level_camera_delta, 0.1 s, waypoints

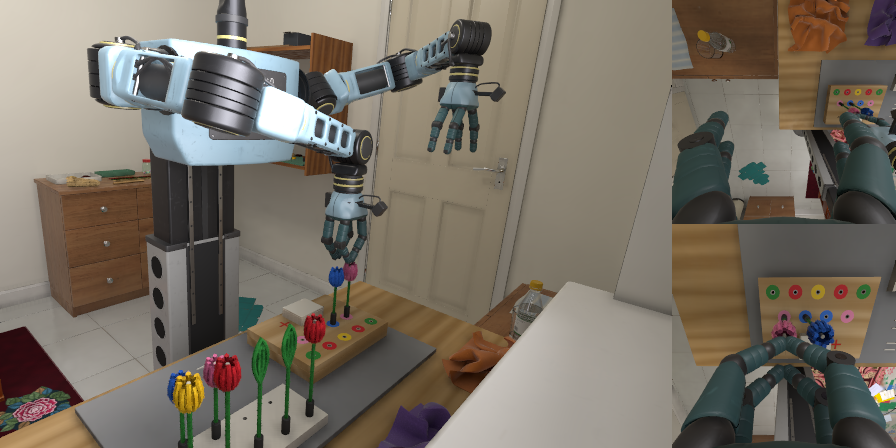R 36 287 798, 1 100 -1, -64 0 -77, 0, tips 18 -3 129, 19 7 129, -19 5 131, -19 -5 131. L 264 60 919, 0 100 0, -65 0 -76, 112, tips 19 66 131, 19 -66 131, -19 -66 131, -19 66 131. Base. Camera 465, 2 27 96, 100 -7 0

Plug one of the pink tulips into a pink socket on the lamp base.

R500495495501502502501t500490501i500505501m500507498r500494498 L502500500 B500500500
